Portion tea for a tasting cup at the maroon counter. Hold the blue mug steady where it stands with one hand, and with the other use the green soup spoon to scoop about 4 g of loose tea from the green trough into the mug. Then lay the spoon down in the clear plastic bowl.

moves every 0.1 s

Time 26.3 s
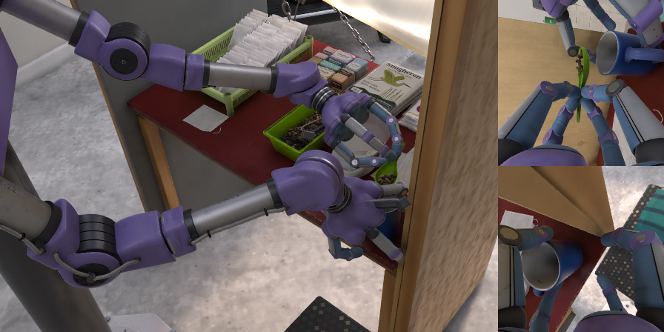C544 R541729434548585522424553462113t500426679i559500678m500558678r433502679 L552705465563524426431562461006t500513675i513500675m503488674r489501674

Rt500505500i505500500m500505500r505495500 L500496497511505490500t499498499
Rt500504500i505500500m500505500r504496500 L501495496512506488500t499497498i485500490m493520486r520491485
Rt500507500i501500500m500501500r509495499 L502495496512506488500t499495497i482500488m493522484r522492483
Rt500509500i496500500m500496500r512495499 L501496496512506488500t499493496i479500485m494525481r525492480
Ri495500499m500495499 L500496496512506488500t499492496i478501485m494526480r526492480
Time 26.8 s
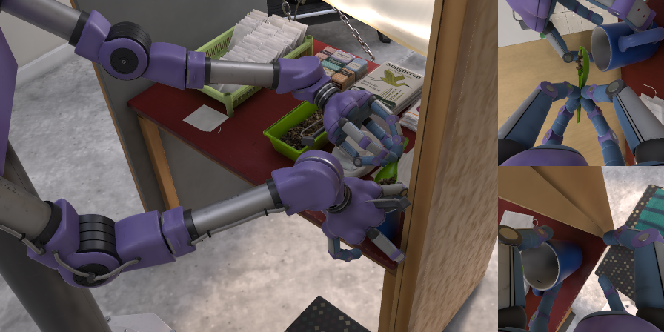C544 R541729434548585522424553462117t500425679i562500678m500562678r432502679 L553703463561527425443581483006t500513675i513499675m503488674r490501673

L500496496511506488500t499492496m493524482r524492481
L500497495511506487500t499492496m493523483r523491483
L500497495511506487500t499493496
L499497495511506487500t499493496
L498497495510506486500t499493496r523491482
